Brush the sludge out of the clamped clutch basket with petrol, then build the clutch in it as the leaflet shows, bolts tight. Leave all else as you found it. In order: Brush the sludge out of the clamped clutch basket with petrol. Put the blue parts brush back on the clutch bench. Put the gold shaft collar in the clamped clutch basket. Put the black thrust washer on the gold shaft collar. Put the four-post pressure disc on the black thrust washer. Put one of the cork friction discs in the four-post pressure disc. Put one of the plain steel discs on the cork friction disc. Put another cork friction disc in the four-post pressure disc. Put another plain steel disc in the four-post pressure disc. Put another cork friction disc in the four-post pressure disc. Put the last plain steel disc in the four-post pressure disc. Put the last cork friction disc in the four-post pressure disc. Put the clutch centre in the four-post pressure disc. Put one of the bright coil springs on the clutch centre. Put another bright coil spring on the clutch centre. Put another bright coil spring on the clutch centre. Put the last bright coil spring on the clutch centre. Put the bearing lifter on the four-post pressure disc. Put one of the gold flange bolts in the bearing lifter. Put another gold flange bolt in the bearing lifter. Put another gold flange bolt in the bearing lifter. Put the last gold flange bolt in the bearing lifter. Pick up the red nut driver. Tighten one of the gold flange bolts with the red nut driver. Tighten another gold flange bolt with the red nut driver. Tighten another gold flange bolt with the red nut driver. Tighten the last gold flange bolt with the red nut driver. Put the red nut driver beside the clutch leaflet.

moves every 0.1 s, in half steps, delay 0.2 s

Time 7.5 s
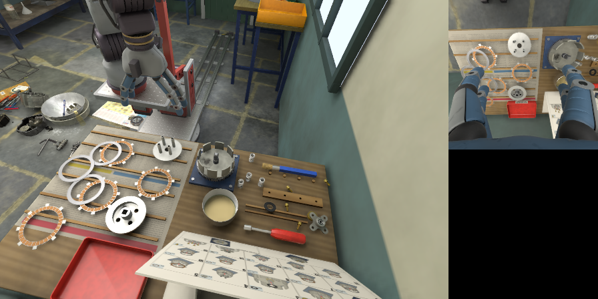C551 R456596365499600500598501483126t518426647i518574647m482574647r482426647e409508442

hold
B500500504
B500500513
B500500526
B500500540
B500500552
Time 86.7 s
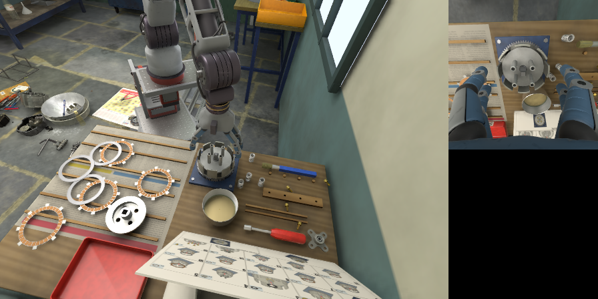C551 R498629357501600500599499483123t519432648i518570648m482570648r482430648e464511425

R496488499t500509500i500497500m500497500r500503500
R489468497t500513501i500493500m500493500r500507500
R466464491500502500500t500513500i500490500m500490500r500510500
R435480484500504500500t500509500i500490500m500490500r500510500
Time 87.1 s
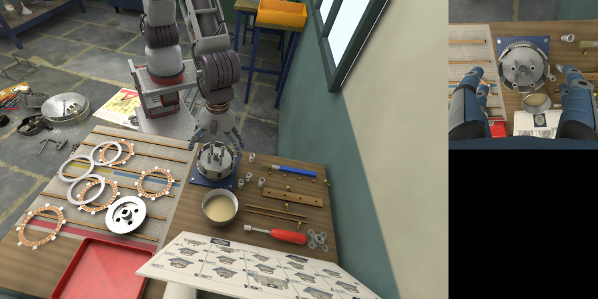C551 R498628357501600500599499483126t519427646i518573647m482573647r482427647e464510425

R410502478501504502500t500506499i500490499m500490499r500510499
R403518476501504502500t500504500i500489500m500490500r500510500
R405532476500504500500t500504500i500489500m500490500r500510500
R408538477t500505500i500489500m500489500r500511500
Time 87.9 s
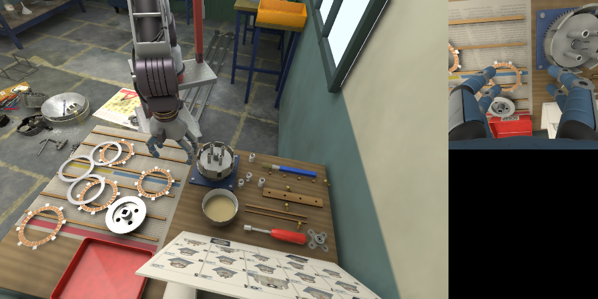C551 R465631349501600501598499478084t519448647i518547647m482548647r482452647e449510420

R419554480498504501500t500508494i500490489m500490487r500510488
R423558481t500508491i500490493m500490492r500510492
R440556486501502502500t500509488i500490497m500490496r500510496
R462546492501502502500t500509489i500494499m500491499r500506499
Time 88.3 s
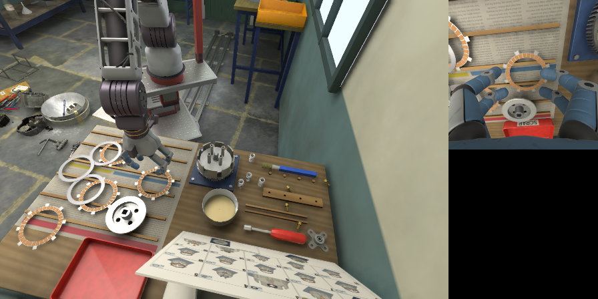C551 R447643345501600500597499476059t519458645i518533633m482533635r482467634e442515412

R482530495t500509493i500495500m500494499r500505500
R493516498t500508497i500497500r500504500
Rt500507499r500503500
Rt500506500m500499500
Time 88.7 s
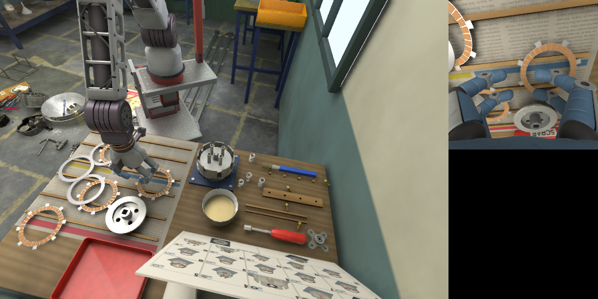C551 R438652343500600501597500474039t519469631i518524631m482523631r482476631e437521406

R500500500t500504500
Rt500505499i500495498m500494498r500505498
Rt500501500i500499500m500500501r500500501
Rm500501500r500499500
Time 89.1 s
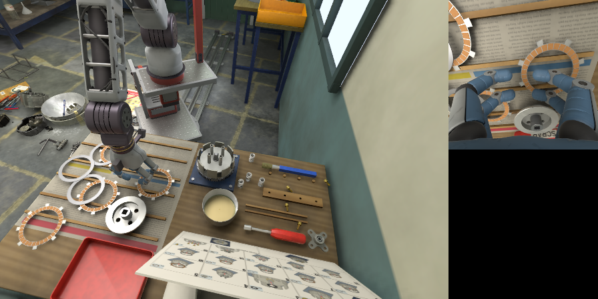C551 R437653343500600500597500474029t519477631i518522631m482522630r482478630e437521406

Ri500502501
hold
hold
R504512505
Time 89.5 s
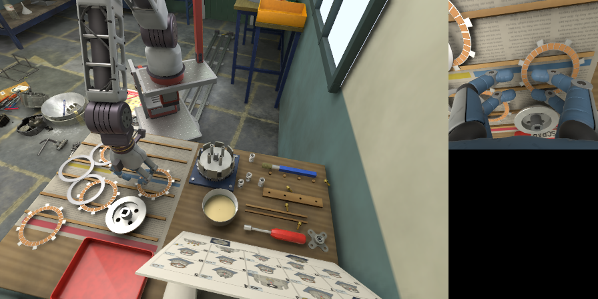C551 R437653343500600500597500474027t519478631i518521630m482521630r482479630e437521406

R505526509
R504532507
R501526502
R500516500
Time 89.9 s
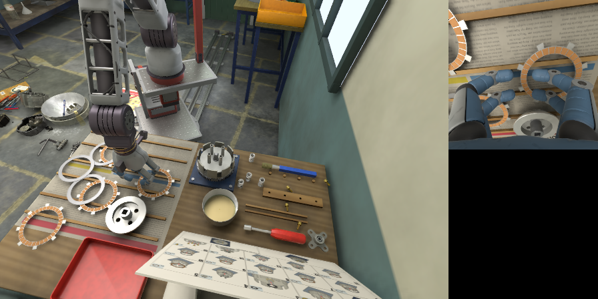C551 R438657344500600500597500474027t519478631i518521630m482522630r482478630e437522405

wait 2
Rt500503500i500499500m500499500r500501500
Rt500506500i500495500m500495500r500505500
hold
Ri500495500m500495500r500505500
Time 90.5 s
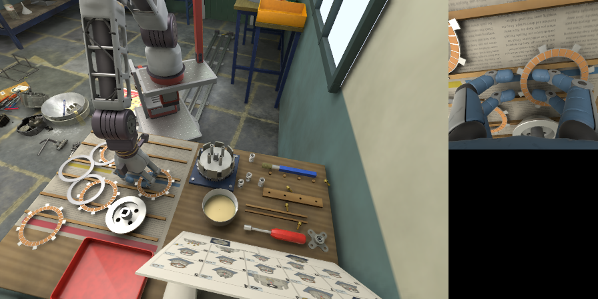C551 R438659344500600500597500474027t519479630i518521630m482522630r482478630e437524403

Rt500502500i500495500m500495500r500505500
Ri500495500m500495500r500505500
Rt500498500i500499500m500499500r500501500
Rt500501498i500495497m500495497r500505497
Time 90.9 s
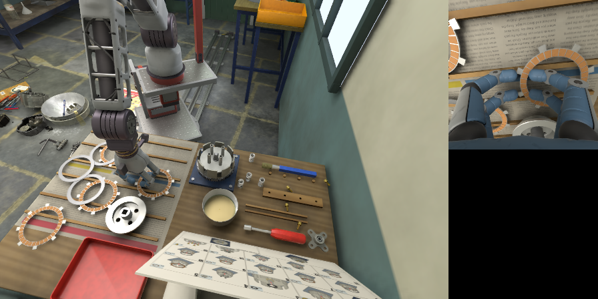C551 R438659344500600500597500474017t519484630i518517630m482517630r482483630e437524403

Rt500504497i500491495m500491495r500509495
hold
R500498500t500504498i500493497m500492496
R500490500
